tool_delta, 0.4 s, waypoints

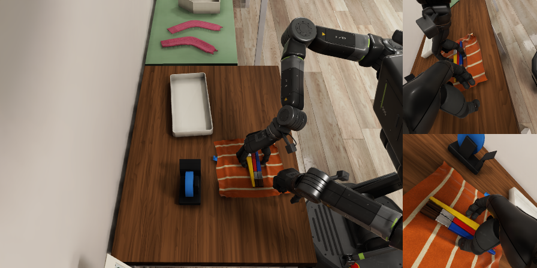R 169 1061 839, 0 100 1, -100 0 -5, 50, tips 15 15 124, 24 79 125, 6 80 125, -10 41 66, -21 39 59. L 260 1013 675, 0 100 0, 31 0 -95, 30, tips 15 -25 124, 23 -70 125, 7 -70 125, -10 -40 66, -22 -39 60. Base. Camera 1078, -1 74 68, 100 1 0

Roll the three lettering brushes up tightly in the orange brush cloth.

R493494471500500488479t500512500i500488500m500488500r500500499l500500500 L506484503500500500499t500500500i500500500m500500500r500500500l500500500 B500500500
